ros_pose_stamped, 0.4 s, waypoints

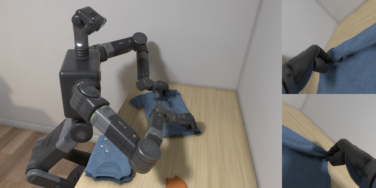R 539 -168 34, 46 -2 -89, 89 -4 46, 0, tips 13 45 122, 21 47 124, 3 47 126, -12 47 122, -28 49 109. L 482 153 45, 27 31 -91, -88 -30 -37, 0, tips 12 -38 124, 22 -48 125, 3 -48 126, -12 -47 122, -28 -49 109. Base. Camera 147 -969 791, 13 83 -54, 99 -16 -1
right_pose: {position: {x: 0.5390, y: -0.1680, z: 0.0340}, orientation: {x: 0.704, y: 0.670, z: 0.161, w: 0.170}}
right_gripper: {position: 0.0000}
right_thumb: {thumb_x: 0.0129, thumb_y: 0.0450, thumb_z: 0.1222}
right_index: {index_x: 0.0213, index_y: 0.0467, index_z: 0.1245}
right_middle: {middle_x: 0.0030, middle_y: 0.0471, middle_z: 0.1258}
right_ring: {ring_x: -0.0124, ring_y: 0.0472, ring_z: 0.1218}
right_little: {little_x: -0.0277, little_y: 0.0489, little_z: 0.1095}
left_pose: {position: {x: 0.4819, y: 0.1530, z: 0.0446}, orientation: {x: -0.806, y: 0.552, z: -0.025, w: 0.210}}
left_gripper: {position: 0.0000}
left_thumb: {thumb_x: 0.0124, thumb_y: -0.0385, thumb_z: 0.1237}
left_index: {index_x: 0.0220, index_y: -0.0482, index_z: 0.1250}
left_middle: {middle_x: 0.0030, middle_y: -0.0480, middle_z: 0.1259}
left_ring: {ring_x: -0.0125, ring_y: -0.0471, ring_z: 0.1218}
left_little: {little_x: -0.0275, little_y: -0.0491, little_z: 0.1088}
base: {forward: 0.0000, left: 0.0000, turn_left: 0.000}

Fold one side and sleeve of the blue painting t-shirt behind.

right_pose: {position: {x: 0.5391, y: -0.1679, z: 0.0305}, orientation: {x: 0.704, y: 0.668, z: 0.170, w: 0.174}}
right_thumb: {thumb_x: 0.0200, thumb_y: 0.0745, thumb_z: 0.1053}
right_index: {index_x: 0.0183, index_y: 0.0269, index_z: 0.1142}
right_middle: {middle_x: 0.0051, middle_y: 0.0356, middle_z: 0.1190}
right_ring: {ring_x: -0.0124, ring_y: 0.0478, ring_z: 0.1218}
right_little: {little_x: -0.0276, little_y: 0.0489, little_z: 0.1095}
left_pose: {position: {x: 0.4815, y: 0.1530, z: 0.0351}, orientation: {x: -0.811, y: 0.543, z: -0.025, w: 0.214}}
left_gripper: {position: 0.0003}
left_thumb: {thumb_x: 0.0199, thumb_y: -0.0743, thumb_z: 0.1049}
left_index: {index_x: 0.0179, index_y: -0.0273, index_z: 0.1140}
left_middle: {middle_x: 0.0051, middle_y: -0.0365, middle_z: 0.1196}
left_ring: {ring_x: -0.0125, ring_y: -0.0477, ring_z: 0.1217}
left_little: {little_x: -0.0279, little_y: -0.0499, little_z: 0.1087}
base: {forward: -0.0001, left: 0.0000, turn_left: 0.000}
